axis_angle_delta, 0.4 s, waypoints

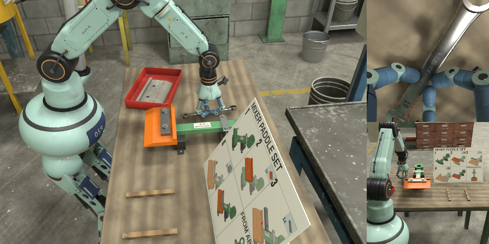R 499 117 21, 0 1 -100, 42 -91 -1, 15, tips 0 -21 134, 10 8 130, -10 8 130. Base. Camera 683 -880 783, -22 75 -62, 97 24 -4

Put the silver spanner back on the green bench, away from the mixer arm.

position: 2.2 5.8 0.4; rotation: 0.01 -0.01 1.00 27.0; gripper: 1.3; thumb: 0.0 0.4 -0.3; index: 0.1 -0.1 0.0; middle: -0.1 -0.1 0.0
